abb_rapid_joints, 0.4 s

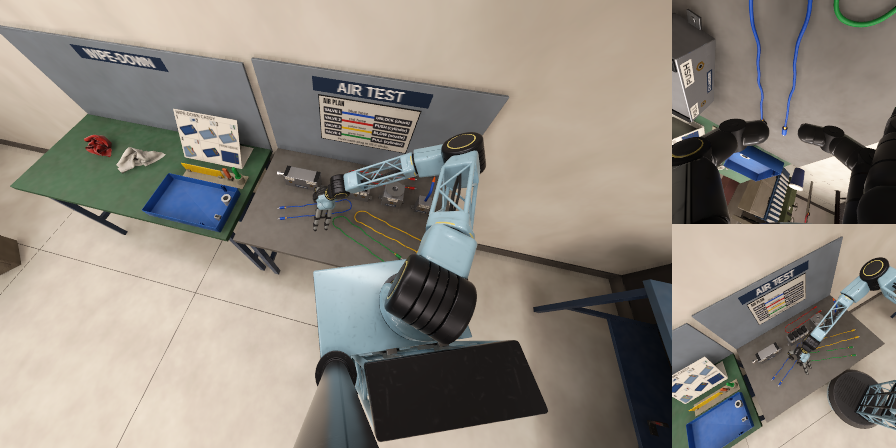R joints 38 96 55 111 -127 34 -94, 647 216 132, 24 41 -88, -96 -5 -29, 31, tips 0 -29 158, 30 123 158, 0 26 160, -30 123 159. Torso joints 902. Camera 3 195 1183, 45 -6 -89, -13 -99 0
MoveAbsJ [37.9,95.7,55.0,110.7,-127.1,34.5,-94.4], vmax, fine, tool0;
g_MoveTo 30.8;
Set_thumb [0.0,-28.5,158.1];
Set_index [30.3,123.2,158.4];
Set_middle [0.0,25.6,160.2];
Set_ring [-30.3,122.5,159.0];
Set_torso [902.4];

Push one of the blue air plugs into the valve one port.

MoveAbsJ [21.7,93.2,55.8,97.7,-105.2,43.7,-100.8], vmax, fine, tool0;
g_MoveTo 30.7;
Set_thumb [0.0,-28.2,158.0];
Set_index [30.3,125.0,156.7];
Set_middle [0.0,25.9,160.3];
Set_ring [-30.3,125.8,155.8];
